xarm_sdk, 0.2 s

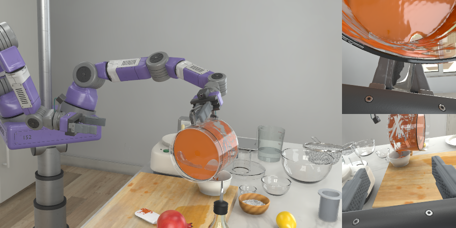R 426 69 254, 60 79 -5, 80 -61 0, 94. L 682 318 326, 60 -73 -34, 80 52 29, 19. Camera 1905 -461 696, -85 47 -24, 48 88 4
right.set_servo_cartesian([425.6, 69.3, 254.4, -177.4, -87.0, 50.1])
right.set_gripper_position(850)
left.set_servo_cartesian([681.7, 317.7, 325.8, 139.0, 63.4, 85.4])
left.set_gripper_position(175)

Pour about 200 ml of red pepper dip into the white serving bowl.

right.set_servo_cartesian([424.5, 69.8, 254.7, -178.5, -87.1, 51.2])
left.set_servo_cartesian([679.0, 323.0, 330.6, 136.4, 64.2, 83.4])
left.set_gripper_position(0)
